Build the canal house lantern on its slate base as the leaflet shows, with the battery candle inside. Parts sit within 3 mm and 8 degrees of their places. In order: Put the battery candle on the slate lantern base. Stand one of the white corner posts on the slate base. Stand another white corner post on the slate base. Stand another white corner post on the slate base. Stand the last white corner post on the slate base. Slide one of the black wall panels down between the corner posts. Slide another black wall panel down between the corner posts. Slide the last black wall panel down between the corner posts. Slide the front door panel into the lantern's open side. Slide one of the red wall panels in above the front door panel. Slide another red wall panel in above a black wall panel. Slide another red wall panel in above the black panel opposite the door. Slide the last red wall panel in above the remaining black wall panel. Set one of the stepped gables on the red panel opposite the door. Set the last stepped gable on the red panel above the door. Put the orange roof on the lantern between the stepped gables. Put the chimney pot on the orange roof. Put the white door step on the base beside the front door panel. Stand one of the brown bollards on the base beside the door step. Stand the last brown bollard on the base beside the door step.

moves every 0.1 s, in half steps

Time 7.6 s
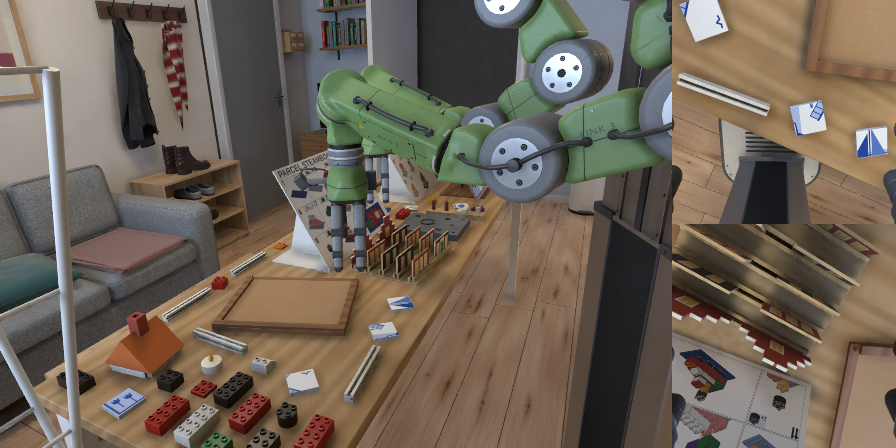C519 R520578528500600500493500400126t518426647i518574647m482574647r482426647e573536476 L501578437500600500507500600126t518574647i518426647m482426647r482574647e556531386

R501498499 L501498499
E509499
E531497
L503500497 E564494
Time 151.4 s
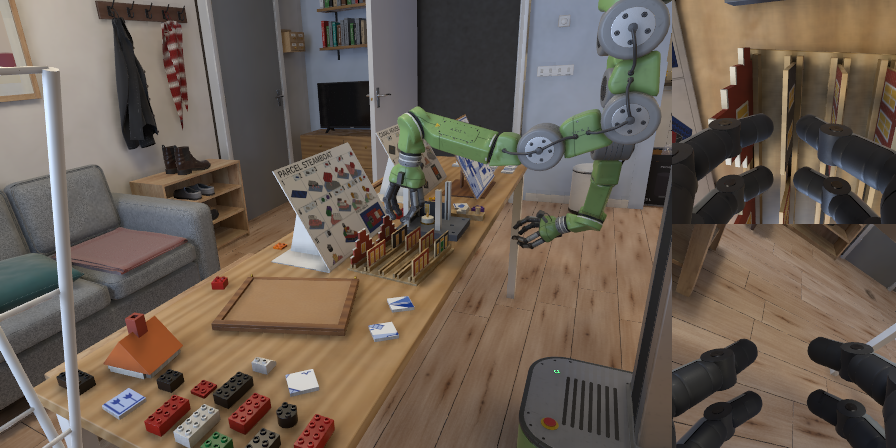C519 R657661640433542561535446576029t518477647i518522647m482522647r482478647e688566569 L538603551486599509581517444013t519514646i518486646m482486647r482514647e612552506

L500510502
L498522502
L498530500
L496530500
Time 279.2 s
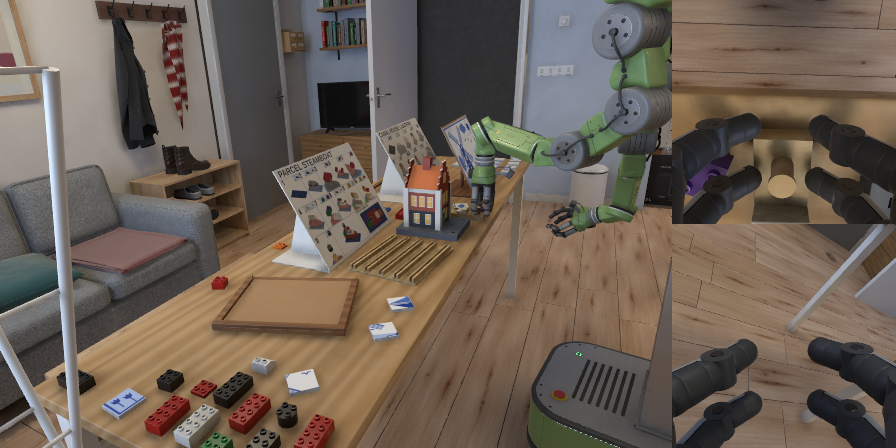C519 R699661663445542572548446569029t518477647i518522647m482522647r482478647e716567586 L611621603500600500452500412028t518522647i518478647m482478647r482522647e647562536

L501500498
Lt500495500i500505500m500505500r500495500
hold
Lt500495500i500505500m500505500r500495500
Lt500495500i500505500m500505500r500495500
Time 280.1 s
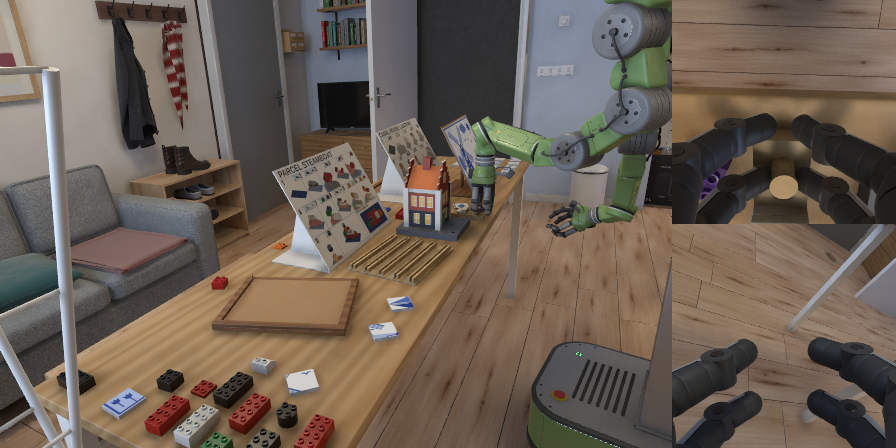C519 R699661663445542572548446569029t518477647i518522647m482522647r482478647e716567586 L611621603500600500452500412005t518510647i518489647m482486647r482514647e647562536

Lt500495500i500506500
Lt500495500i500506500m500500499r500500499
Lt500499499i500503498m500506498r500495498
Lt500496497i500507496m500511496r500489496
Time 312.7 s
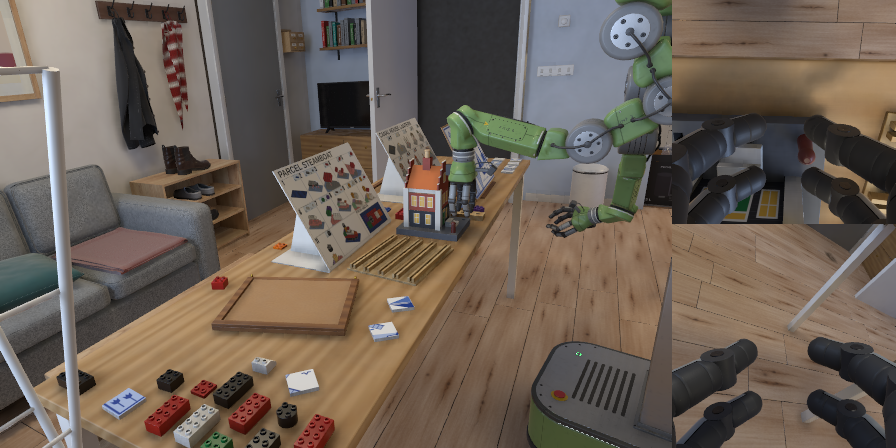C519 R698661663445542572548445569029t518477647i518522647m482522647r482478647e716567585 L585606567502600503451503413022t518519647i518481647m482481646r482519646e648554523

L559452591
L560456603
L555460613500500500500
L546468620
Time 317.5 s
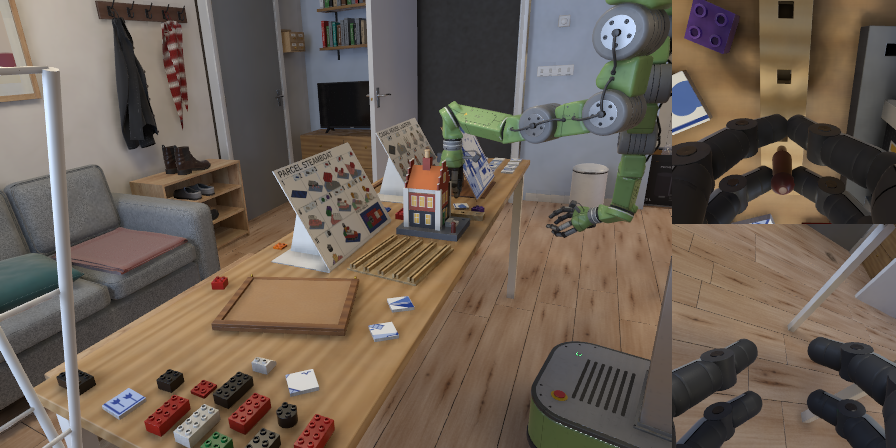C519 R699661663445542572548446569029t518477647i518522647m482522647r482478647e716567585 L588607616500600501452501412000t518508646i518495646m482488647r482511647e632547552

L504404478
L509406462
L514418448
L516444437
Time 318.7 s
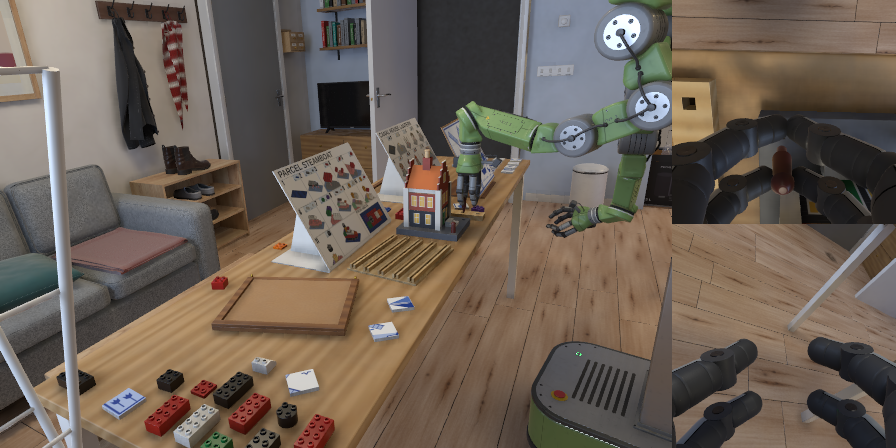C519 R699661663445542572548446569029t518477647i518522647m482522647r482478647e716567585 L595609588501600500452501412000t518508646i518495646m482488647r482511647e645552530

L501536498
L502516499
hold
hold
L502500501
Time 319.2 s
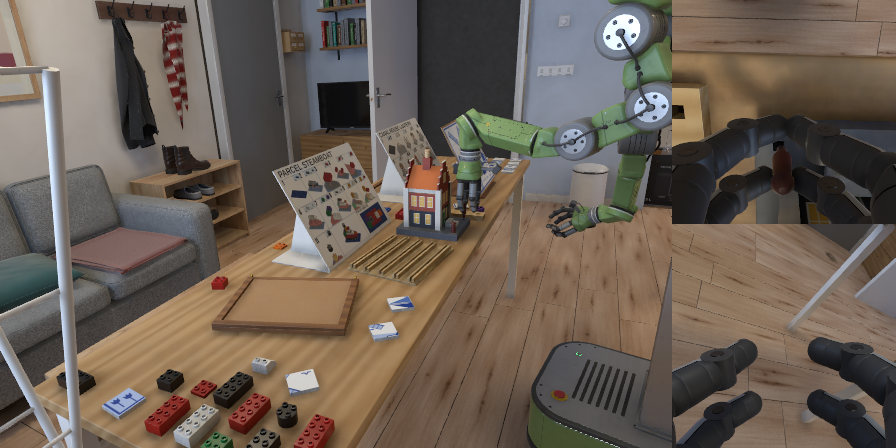C519 R699661663445542572548446569029t518477647i518522647m482522647r482478647e716567585 L595613588500600500452500412000t518508646i518495646m482488647r482511647e646554530

L503502503499500502500
L503502503t500498499i500503498
L503502503
L501504502498500501500
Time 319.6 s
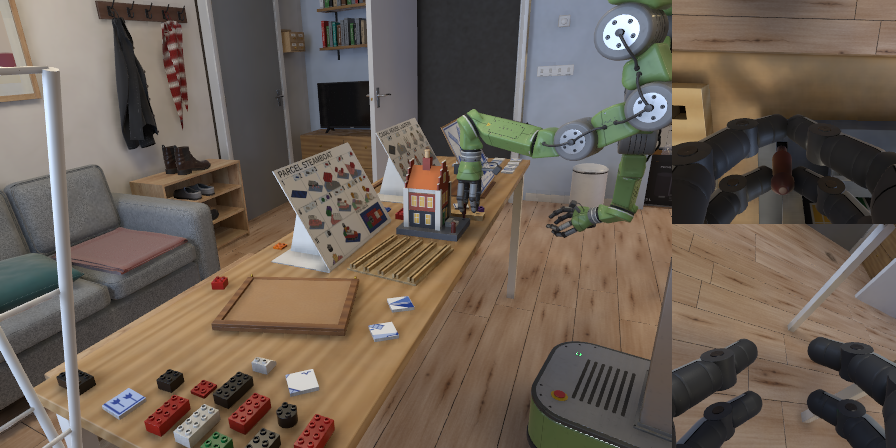C519 R699661663445542572548446569029t518477647i518522647m482522647r482478647e716567585 L595613588499600500452499412000t518508646i518495646m482488647r482511647e646554530

L500506500
L499508498
L499508498
L500506500
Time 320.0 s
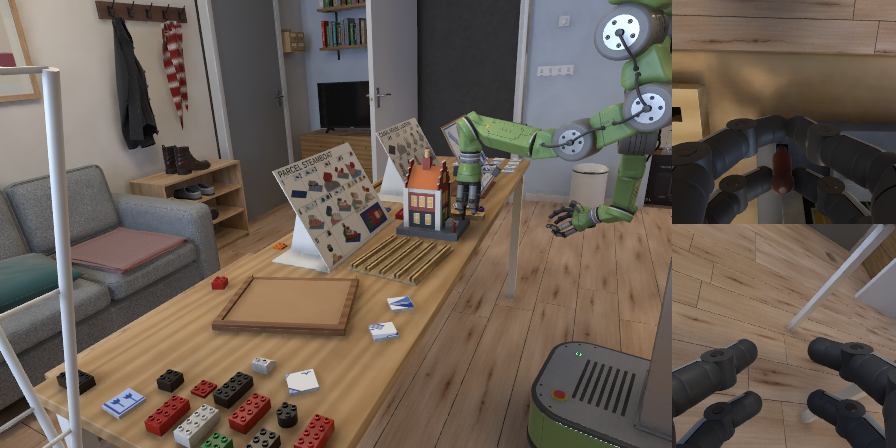C519 R699661663445542572548446569029t518477647i518522647m482522647r482478647e716567585 L595615589499600499452498412000t518508646i518495646m482488647r482511647e645555531

L502504499
L502502499
hold
hold
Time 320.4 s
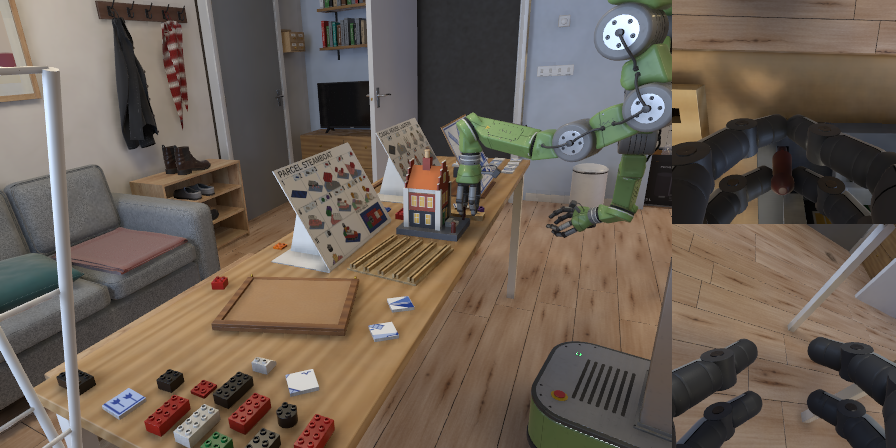C519 R699661663445542572548446569029t518477647i518522647m482522647r482478647e716567585 L595616589499600499452499412000t518508646i518495646m482488647r482511647e645555531

hold
L501506498
L501512498
L502512499
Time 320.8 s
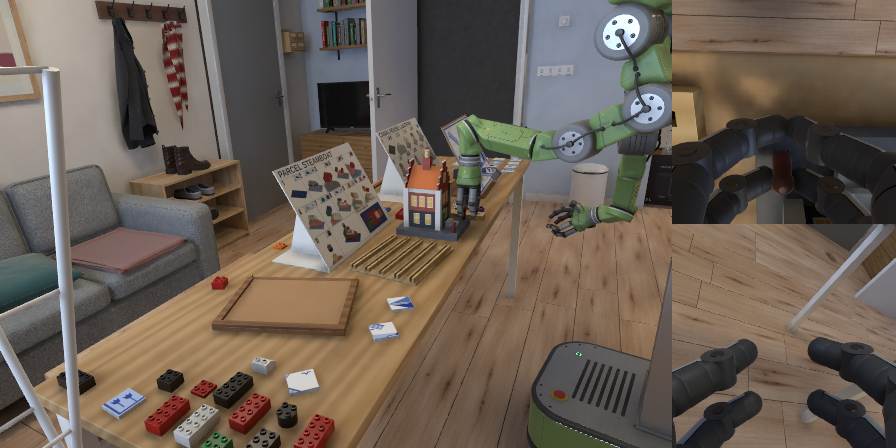C519 R699661663445542572548446569029t518477647i518522647m482522647r482478647e716567585 L595618589499600499452499412000t518508646i518495646m482488647r482511647e645555531

L502508499
Lt500501500i500499500m500503499r500498499
Lt500507500i500492500m500497499r500504499
Lt500511501i500487501m500494500r500507500
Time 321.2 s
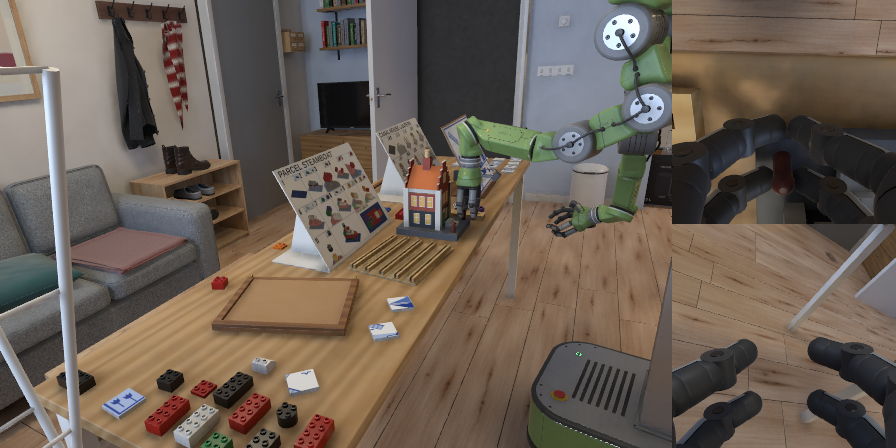C519 R699661663445542572548446569029t518477647i518522647m482522647r482478647e716567585 L595618589499600499452499412004t518512646i518491646m482487646r482513646e645556531

Li500488501m500493500r500508500
hold
Lt500502500m500498500r500503500
hold
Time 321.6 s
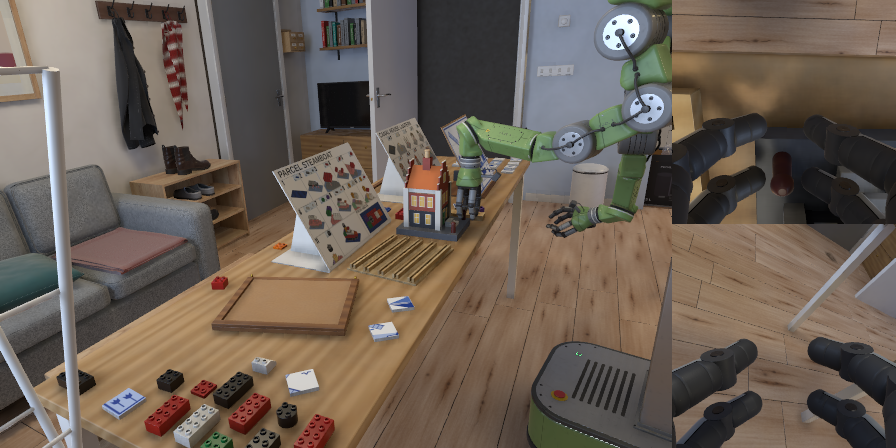C519 R699661663445542572548446569029t518477647i518522647m482522647r482478647e716567585 L595619589499600499452499412021t518519647i518481647m482481646r482520647e645556531

hold
hold
hold
hold
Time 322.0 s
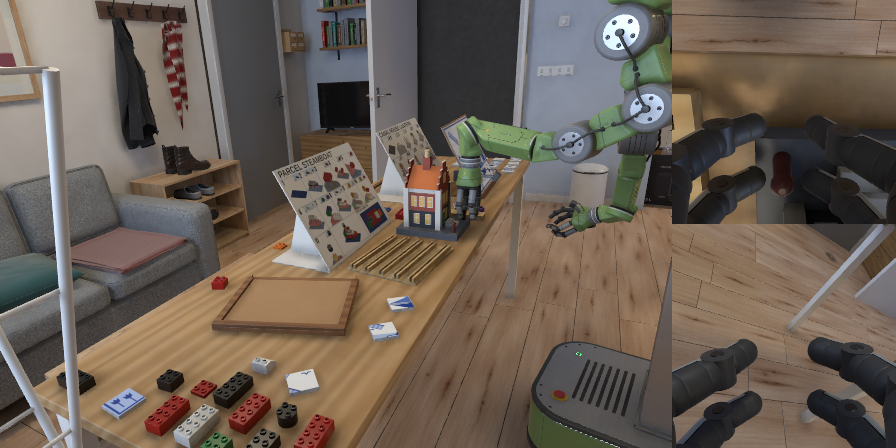C519 R699661663445542572548446569029t518477647i518522647m482522647r482478647e716567585 L595618589499600499452499412022t518519647i518481647m482481646r482520647e645556531

hold
hold
L500484500
L500466500
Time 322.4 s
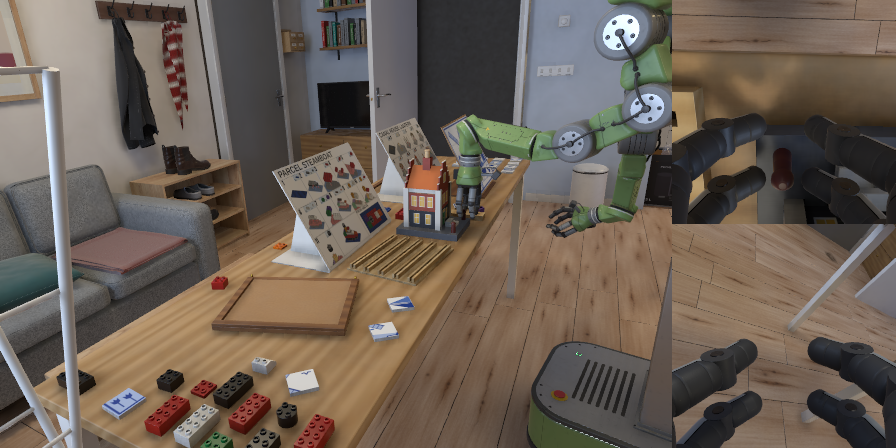C519 R698661663445542572548446569029t518477647i518522647m482522647r482478647e716567585 L595616589499600499452499412022t518519647i518481647m482481646r482520647e645555531

L502448499
L505436496t500503500i500497500m500497500r500502500e502484499
L516430491t500508500i500491500m500492500r500508500
L530432483t500513500i500486500m500486500r500513500
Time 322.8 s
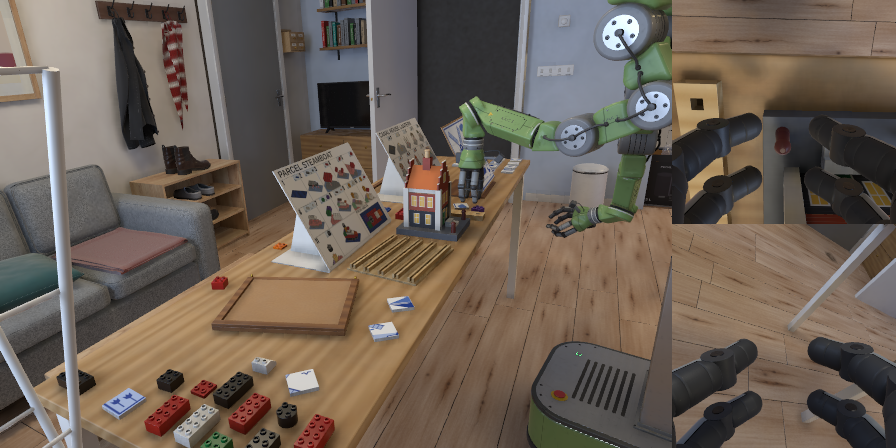C519 R698661663445542572548446569029t518477647i518522647m482522647r482478647e716567585 L597603588499600499452499412031t518524647i518477647m482477646r482523647e646552530

L555448469t500516500i500483500m500483500r500517500e535484462
L579464456t500516500i500483500m500483500r500517500e548498446
L591480450
L591490450
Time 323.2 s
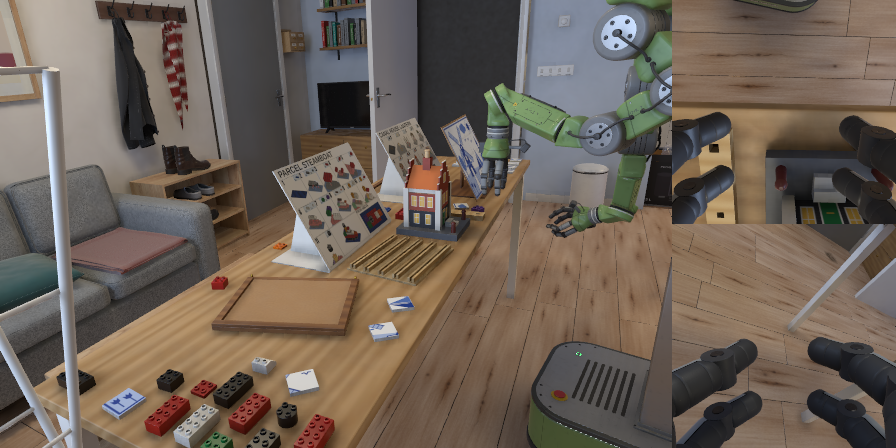C519 R699661663445542572548446569029t518477647i518522647m482522647r482478647e716567585 L613596579498600499452499412066t518541647i518459647m482459646r482541647e656550519

L568492461
L541492475t500501500
L519496488
Le500528500
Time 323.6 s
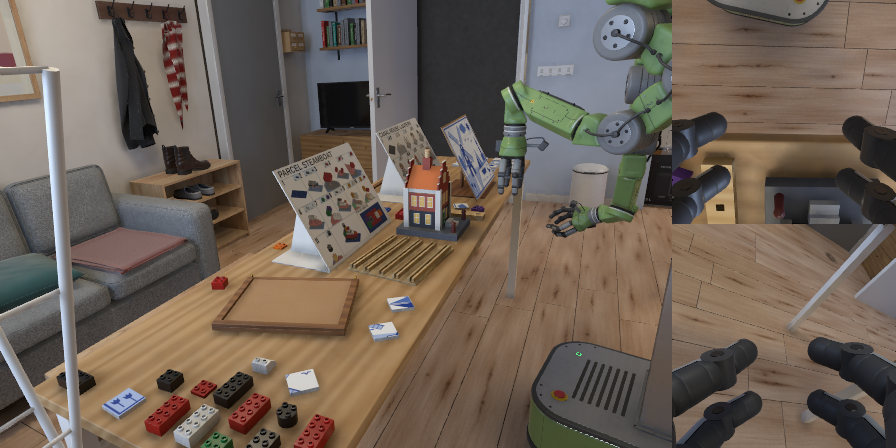C519 R699661663445542572548446569029t518477647i518522647m482522647r482478647e716567585 L621594574499600499452499412069t518542647i518458647m482458646r482542647e661548511

hold
hold
L502500499
hold
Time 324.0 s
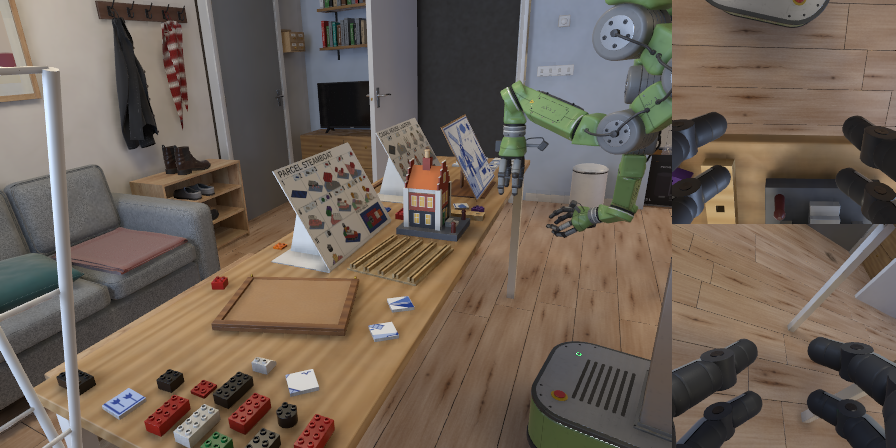C519 R699661663445542572548446569029t518477647i518522647m482522647r482478647e716567585 L621595574499600499452499412069t518543647i518458647m482458646r482542647e661548511

hold
hold
hold
hold
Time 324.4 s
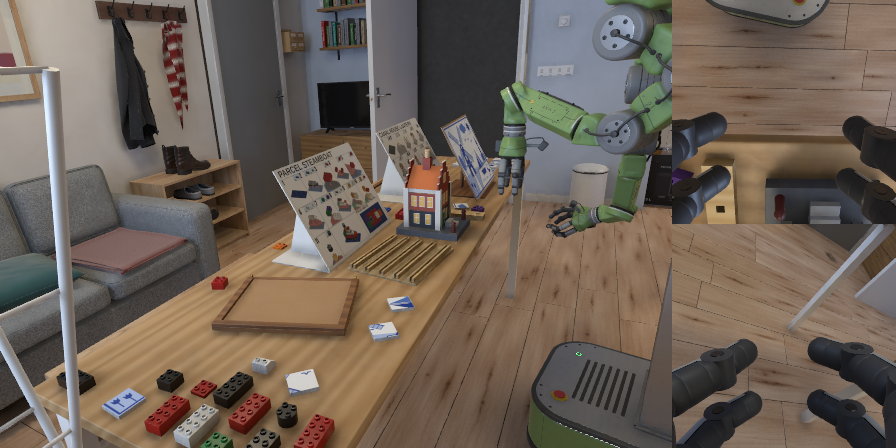C519 R699661663445542572548446569029t518477647i518522647m482522647r482478647e716567585 L621595574499600499452499412069t518543647i518458647m482458646r482542647e661548511

done
